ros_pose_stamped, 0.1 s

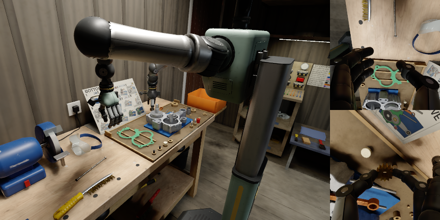R 644 -151 77, 0 -1 -100, 71 -71 0, 26, tips 0 -23 145, 23 89 140, 0 20 146, -23 90 139. L 451 371 232, -1 0 -100, 100 -1 -1, 42, tips 0 31 144, 23 -30 146, 0 -29 146, -23 -29 146. Base. Camera -198 833 632, 54 -74 -40, -80 -60 4
right_pose: {position: {x: 0.6438, y: -0.1509, z: 0.0769}, orientation: {x: 0.924, y: 0.383, z: 0.000, w: 0.003}}
right_gripper: {position: 0.0256}
right_thumb: {thumb_x: 0.0000, thumb_y: -0.0228, thumb_z: 0.1446}
right_index: {index_x: 0.0230, index_y: 0.0888, index_z: 0.1395}
right_middle: {middle_x: 0.0000, middle_y: 0.0205, middle_z: 0.1463}
right_ring: {ring_x: -0.0230, ring_y: 0.0897, ring_z: 0.1393}
left_pose: {position: {x: 0.4514, y: 0.3712, z: 0.2316}, orientation: {x: -0.709, y: -0.705, z: 0.003, w: 0.002}}
left_gripper: {position: 0.0420}
left_thumb: {thumb_x: 0.0000, thumb_y: 0.0308, thumb_z: 0.1445}
left_index: {index_x: 0.0230, index_y: -0.0296, index_z: 0.1463}
left_middle: {middle_x: 0.0000, middle_y: -0.0290, middle_z: 0.1463}
left_ring: {ring_x: -0.0230, ring_y: -0.0293, ring_z: 0.1465}
base: {forward: 0.0000, left: 0.0000, turn_left: 0.000}

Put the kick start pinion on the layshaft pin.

right_pose: {position: {x: 0.6194, y: -0.1472, z: 0.1154}, orientation: {x: 0.942, y: 0.334, z: -0.003, w: 0.004}}
right_gripper: {position: 0.0111}
right_thumb: {thumb_x: 0.0000, thumb_y: -0.0122, thumb_z: 0.1412}
right_index: {index_x: 0.0230, index_y: 0.0821, index_z: 0.1434}
right_middle: {middle_x: 0.0000, middle_y: 0.0046, middle_z: 0.1405}
right_ring: {ring_x: -0.0230, ring_y: 0.0849, ring_z: 0.1422}
left_pose: {position: {x: 0.4509, y: 0.3712, z: 0.2318}, orientation: {x: -0.709, y: -0.705, z: 0.002, w: 0.002}}
left_gripper: {position: 0.0421}
left_thumb: {thumb_x: 0.0000, thumb_y: 0.0315, thumb_z: 0.1444}
left_index: {index_x: 0.0230, index_y: -0.0294, index_z: 0.1462}
left_middle: {middle_x: 0.0000, middle_y: -0.0287, middle_z: 0.1462}
left_ring: {ring_x: -0.0230, ring_y: -0.0291, ring_z: 0.1465}
